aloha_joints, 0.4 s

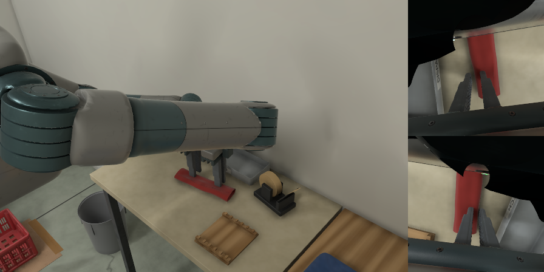R joints 69 13 -107 73 75 -64 -35, 611 -46 29, -1 0 -100, 98 20 -1, 13. L joints 42 13 -62 79 -138 91 154, 589 54 30, 0 0 -100, -98 -19 0, 19. Torso joints 896. Base. Camera -64 -754 916, 54 61 -58, 72 -69 -6
[0.739, 0.230, -1.087, 1.374, -2.404, 1.594, 2.694, 0.15, 1.199, 0.231, -1.874, 1.275, 1.311, -1.110, -0.610, 0.10, 0.896, 0.000, 0.000, 0.000]

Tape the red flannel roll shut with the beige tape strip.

[0.730, 0.256, -1.080, 1.505, -2.397, 1.674, 2.762, 0.37, 1.234, 0.271, -1.871, 1.399, 1.288, -1.147, -0.530, 0.37, 0.896, 0.000, 0.000, 0.000]
